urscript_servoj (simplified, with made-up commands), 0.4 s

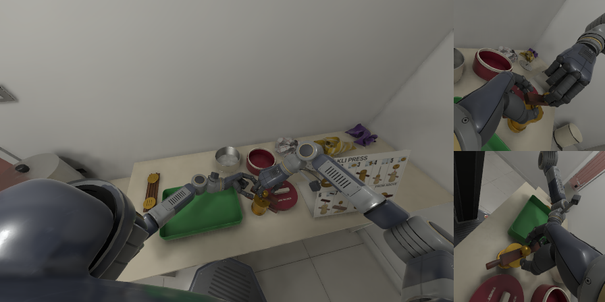R joints 26 63 -83 75 98 -81 -78, 428 -27 182, -1 0 -100, -54 84 0, 39, tips 15 20 124, 24 73 125, 6 74 125, -10 40 66, -22 39 59. L joints 85 24 -107 83 108 -42 -16, 434 26 152, -15 -94 -30, -99 16 0, 39, tips 15 -20 124, 24 -74 125, 6 -74 125, -10 -40 66, -22 -39 60. Torso joints 702. Base. Head 20 49. Camera 107 27 761, 62 23 -75, 35 -94 0
right: servoj([0.4609, 1.0969, -1.4464, 1.3113, 1.7137, -1.4132, -1.3668])
right: rq_move(152)
right: set_thumb([0.015, 0.020, 0.124])
right: set_index([0.024, 0.073, 0.125])
right: set_middle([0.006, 0.074, 0.125])
right: set_ring([-0.010, 0.040, 0.066])
right: set_little([-0.022, 0.039, 0.059])
left: servoj([1.4841, 0.4238, -1.8664, 1.4457, 1.8925, -0.7333, -0.2778])
left: rq_move(150)
left: set_thumb([0.015, -0.020, 0.124])
left: set_index([0.024, -0.074, 0.125])
left: set_middle([0.006, -0.074, 0.125])
left: set_ring([-0.010, -0.040, 0.066])
left: set_little([-0.022, -0.039, 0.060])
set_torso([0.702])
set_base([0.000, 0.000, 0.0000])
set_head([0.3544, 0.8501])

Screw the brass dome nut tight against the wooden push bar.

right: servoj([0.1421, 1.2233, -1.4768, 0.9843, 1.7875, -1.7802, -2.0625])
right: set_middle([0.006, 0.073, 0.125])
right: set_ring([-0.010, 0.040, 0.065])
right: set_little([-0.021, 0.039, 0.059])
left: servoj([1.4866, 0.4255, -1.8693, 1.4499, 1.8917, -0.7322, -0.2752])
left: rq_move(149)
left: set_index([0.024, -0.075, 0.125])
left: set_middle([0.006, -0.075, 0.125])
left: set_little([-0.021, -0.039, 0.060])
set_base([0.000, 0.000, 0.0002])
